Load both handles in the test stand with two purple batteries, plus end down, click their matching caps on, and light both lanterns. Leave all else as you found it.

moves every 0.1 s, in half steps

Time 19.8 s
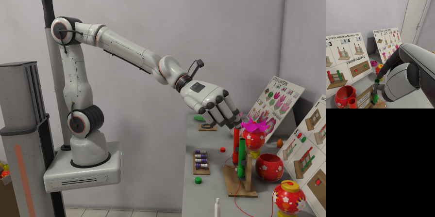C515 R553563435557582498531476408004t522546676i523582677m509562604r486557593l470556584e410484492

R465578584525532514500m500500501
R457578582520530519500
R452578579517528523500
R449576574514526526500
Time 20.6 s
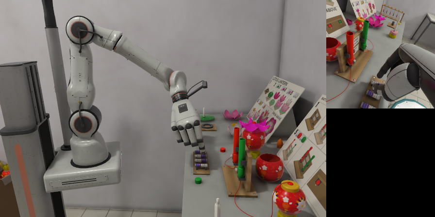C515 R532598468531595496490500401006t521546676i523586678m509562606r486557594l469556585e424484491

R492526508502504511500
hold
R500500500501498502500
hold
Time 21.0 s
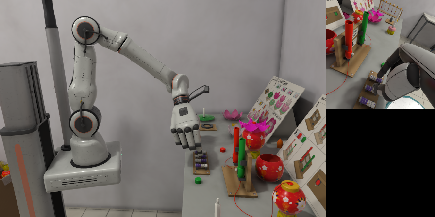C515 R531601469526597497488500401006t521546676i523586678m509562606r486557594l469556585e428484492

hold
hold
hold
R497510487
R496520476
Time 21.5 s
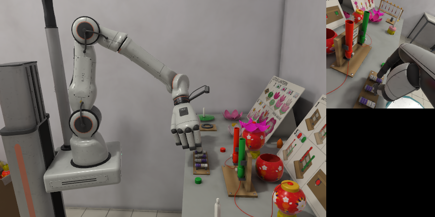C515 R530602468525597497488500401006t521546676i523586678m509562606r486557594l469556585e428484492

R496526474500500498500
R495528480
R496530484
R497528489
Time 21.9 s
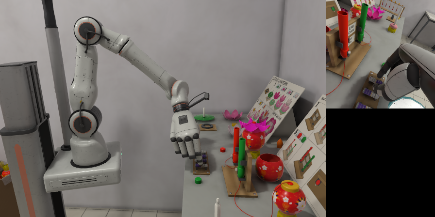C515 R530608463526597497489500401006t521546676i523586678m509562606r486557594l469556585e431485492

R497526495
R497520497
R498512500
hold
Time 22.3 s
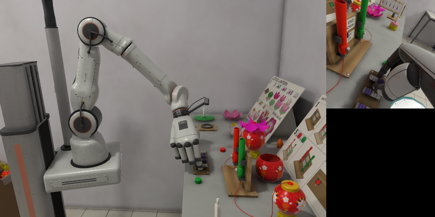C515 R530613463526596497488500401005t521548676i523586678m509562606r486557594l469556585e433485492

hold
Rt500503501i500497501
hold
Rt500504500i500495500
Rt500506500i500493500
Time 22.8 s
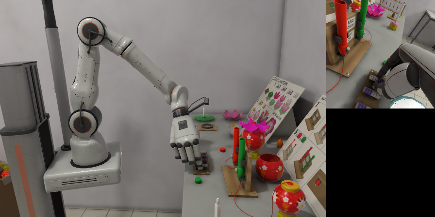C515 R530612463526596497488501401001t521550677i522584679m509562606r486557594l469556585e433485492

Rt500506500i500498500
Rt500502499i501496498
Rt500506497i501492497m500500498r500500498l501500498
Rt501509496i502488496m500499495r500500496l501501496
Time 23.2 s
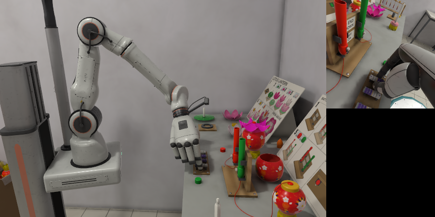C515 R530613463526596497488500401000t522551677i522582679m509562605r486557593l470556584e433485492

R499498498t501510497r500500496
R499488498m500500495r500500496l501501496
R500468500498498501500t500509498i501491497m500500495r500500496l501501497
R500450500497494503500t500506498i501494498r500501496l501501497
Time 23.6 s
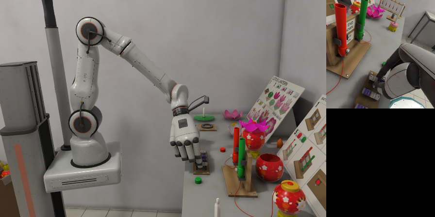C515 R530610462526597497489499401000t522551677i523581678m509562599r486557588l470557579e431485492

R502436499495486511500t500505499i501495499m500500496r500501496l500501497
R507422498490476522500t501507498i501494498m500500496r500501497l500501497
R513416497486468532500t501508498i501493498m500500496r500501497l500501497
R521422497485462537500t501509497i501492497m500501496r500501497l500501497
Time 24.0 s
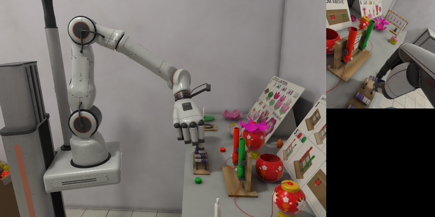C515 R530594462512599493506492400000t521551677i523581678m509562594r486558583l469559575e425484491

R528432496484458539500t501510497i501491497r499501497
R532440495482456539500t501511497i501490497m500501497r499502498
R536444496483456537500m500501498l500500499
R538448497483458537500r500502499
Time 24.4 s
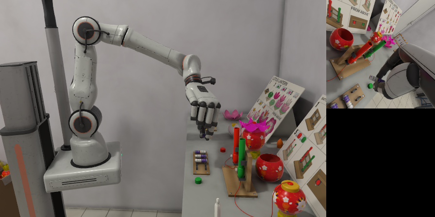C515 R536580460486597480541488410000t521551676i523581678m509564590r486560580l469559573e430485492

R540452495483458537500
R545456494485458537500
R548458495485458537500
R551462494483458535500
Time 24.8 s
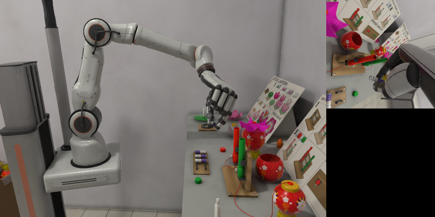C515 R545569459467586462570495429000t521551676i523581678m509564590r486561580l469559572e440487493

R553466492483458535500
R556470491483456535500
R554478489486458534500
R550486488487464530500
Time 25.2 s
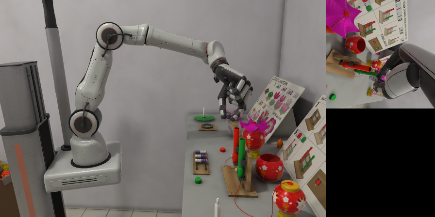C515 R557562456461570440588511454000t521551676i523581678m509564590r486561580l469559572e450491494

R541500485488472522500
R526514486493480513500
R511516488497488505500
R501508494
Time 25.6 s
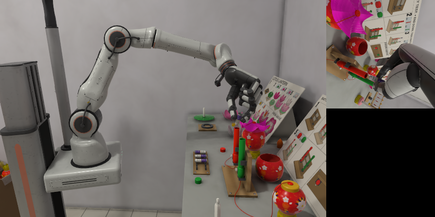C515 R563563452462561430592521467000t521551676i522581678m509564590r486561580l469559572e456493494

Rt502509497i502491497m500500499
R498498500t502506498i501494498m499500500
Rt501505499i500495499m500499502r500499502l501499502
Rm500499504r500499503l501499503
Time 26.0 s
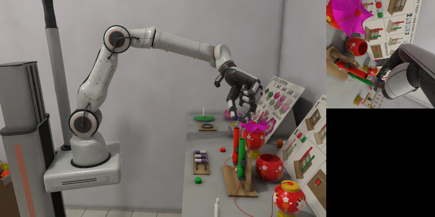C515 R564563452463561430593520468001t522551676i523582679m509564590r486560580l469559573e456493494

Rm500499504r500499503
R496498499i501494498l501499502
hold
hold
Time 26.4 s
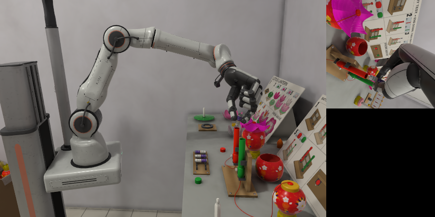C515 R563563452463561430593520468000t522551677i523582679m509563594r486559584l470557576e455493494

hold
R495504503498500500500
R492510508498498500500
R492512506498498500500
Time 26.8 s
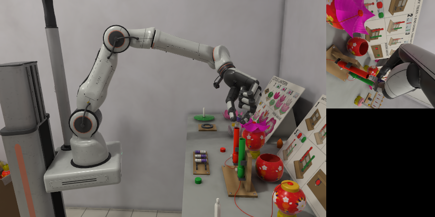C515 R563565453463561430593519468000t522551677i523582679m509563594r486559584l470557576e455493494

R496506501
R499506498496500499500
R499504498492500498500
R497506503480500497500
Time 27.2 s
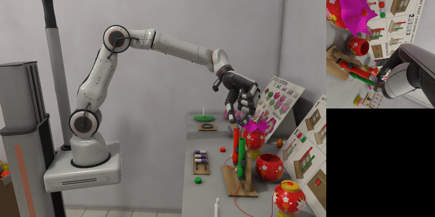C515 R562566453464558427593518468000t522551677i523582679m509563594r486559584l470557576e455493495

R497508512468500496500
R498512516462500497500m500500501r500500501
R497512514459500498500t501507498i501493498m500501500r499500500
R495516511461500499500t501508498i501492498m500500498r500501498l500501499
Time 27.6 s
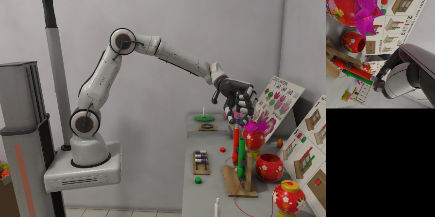C515 R562568455465539415593506464000t522551677i523582679m509563594r486559584l470557576e460496499

R497516512467500498500t501509497m500501497r500501497l500501498
R498508508480500497500t501509497i502490497m500500497r500501497l500501497
Rt501510497i502489496m500501497r500501497
hold
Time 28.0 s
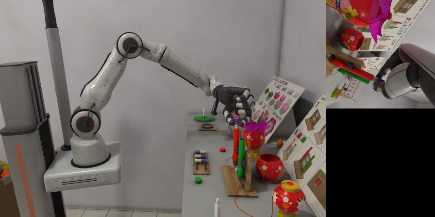C515 R562569456466525410593499464000t522551676i523582679m509564591r486561581l469559573e464499502

R498500500500500502500t500508498i501491497l500501499
Rt500505498i501494498
R498498500t500502500i500498500l501500500
Rt501500500i500501500l500499501
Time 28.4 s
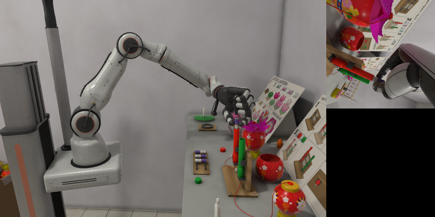C515 R562569456465525410593499464001t522551677i523582679m509564590r486561580l469560572e465499502

Rt500499500i500501500
Rt500498500i500502500
Rt500498500i500502500
Rt500497500i500503500l501500500
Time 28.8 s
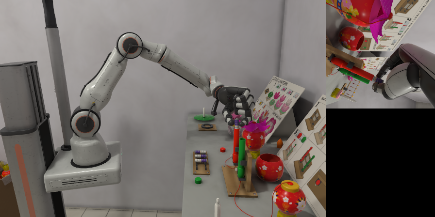C515 R562569456465525410593499464004t522549677i523584679m509564590r486561580l468559573e465499502

Ri500503500m500500503r500499502l501500502
Ri499502500m500496506r500500505l500500504
Rt499500500m500499506r500498505l501498507
Rt499500500i499500499m500497507r500495506l501499504
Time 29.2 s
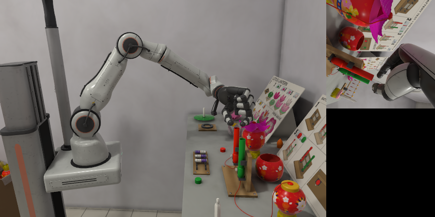C515 R562569456465525410593499464006t522546677i522587679m509562595r486560584l468558577e465499502

Rm500497506r500497506l502497505
Rm500498505r500498505l501498504
Rm500500503l501499504
Rm499501502r500500503
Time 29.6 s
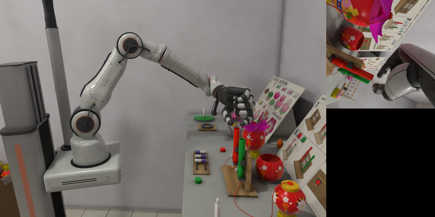C515 R562569456465525410593499464005t521546677i522587678m509559602r486556591l470555584e465499502

R498496501500500498500m499501502
R492486515503502495500m500501502r500501502l500500501
R487476530507506487500i500499500m500501502
R474478539514514477500i501499500m499502502
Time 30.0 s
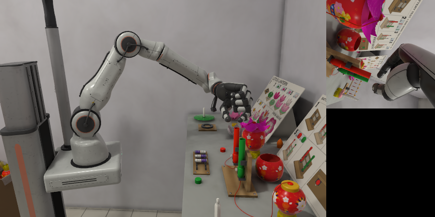C515 R560566461465531412592494461006t521546677i522587678m509561604r486557594l470555585e463498503

R458488543523520466500
R448496545527524459500
R444502544528526453500
R447510539530528454500
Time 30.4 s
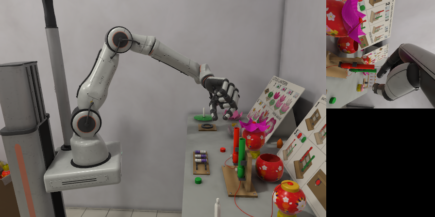C515 R549568471466559427579475444006t521546677i523587678m508562605r486557594l470555585e454493504

R448514537532528454500
R448518535532528454500
R451522533530530454500
R455524532530530454500
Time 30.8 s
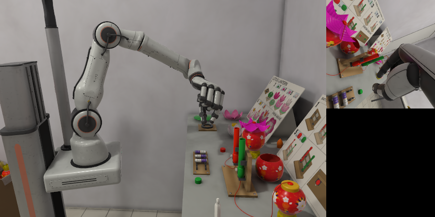C515 R540574481481584449554466423006t521546677i523587678m508562605r486557594l470555585e443489501

R457526531529528456500
R460528529531528456500
R462534528532528454500
R466536529530528454500
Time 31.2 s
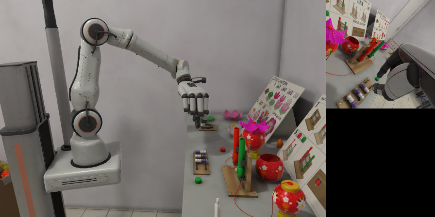C515 R533581489506596471525471408006t521546677i523587678m508562605r486557594l470555585e433485498

R471540528530526454500
R474544529532526454500
R477550527531526456500
R484554525528524460500
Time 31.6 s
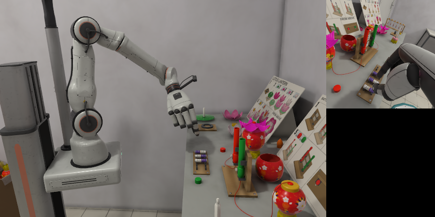C515 R530590495533594487501486401006t521546677i523587678m508562605r486557594l470555585e425484495

R491554520523520466500
R495550513516512477500
R496542507509506488500
R498524501505504495500m499500500
